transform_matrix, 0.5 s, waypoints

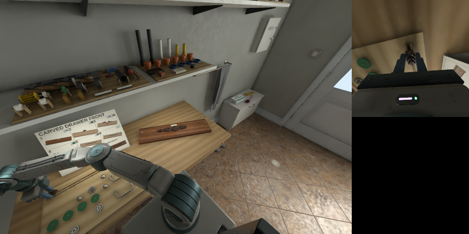R 581 463 46, -1 0 -100, 97 -23 -1, 26. Base. Camera -14 95 765, 55 -50 -67, -67 -74 0
matrix: 0.230 0.973 -0.009 0.581 0.973 -0.230 0.005 0.463 0.003 -0.009 -1.000 0.046; gripper: 0.026
base: 0.000 0.000 0.000

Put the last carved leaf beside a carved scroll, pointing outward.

matrix: 0.262 0.965 -0.007 0.568 0.965 -0.262 -0.001 0.380 -0.003 -0.006 -1.000 0.087; gripper: 0.013
